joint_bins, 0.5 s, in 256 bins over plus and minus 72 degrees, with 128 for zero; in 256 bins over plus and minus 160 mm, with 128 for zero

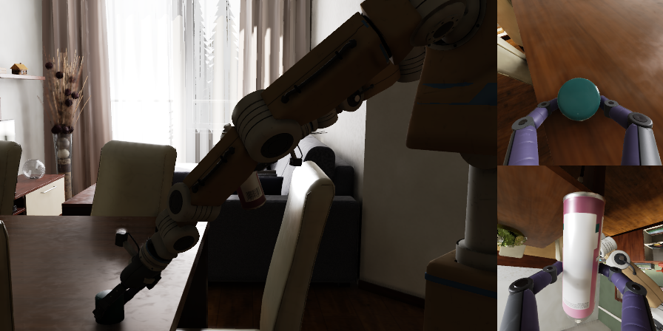R joints 84 -12 -120 62 -1 1 3, 451 225 1068, 23 84 -49, -97 22 -8, 49, tips 0 -32 145, 0 33 146. L joints 49 30 -102 28 -5 -10 -154, 544 500 795, 61 23 -75, 35 -94 0, 51, tips 0 33 145, 0 -35 146. Torso joints 638. Camera -361 1024 1224, 70 -70 -14, -71 -71 1

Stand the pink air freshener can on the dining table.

128 128 128 129 128 127 128 69 128 128 128 128 128 128 128 129 128 130 128 127 128 136 128 135 129 128 122 129 128
